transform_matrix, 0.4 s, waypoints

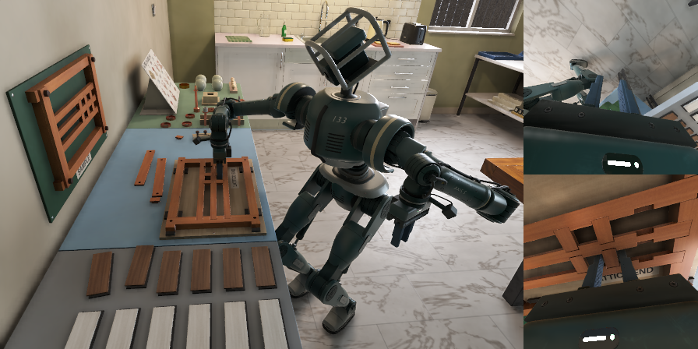R 374 -270 36, 0 0 -100, -53 -85 0, 29. L 260 418 132, 0 0 -100, 100 -5 0, 28. Base. Camera 996 711 712, -56 -66 -50, -78 63 5
right matrix: 0.845 -0.535 0.005 0.374 -0.535 -0.845 0.002 -0.270 0.003 -0.005 -1.000 0.036; gripper: 0.029
left matrix: 0.055 0.999 0.003 0.260 0.999 -0.055 0.003 0.418 0.003 0.003 -1.000 0.132; gripper: 0.028
base: 0.000 0.000 0.000

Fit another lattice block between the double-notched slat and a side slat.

right matrix: 0.845 -0.535 0.005 0.388 -0.535 -0.845 0.002 -0.271 0.003 -0.005 -1.000 0.068
left matrix: 0.055 0.999 0.003 0.260 0.999 -0.055 0.003 0.418 0.003 0.003 -1.000 0.131
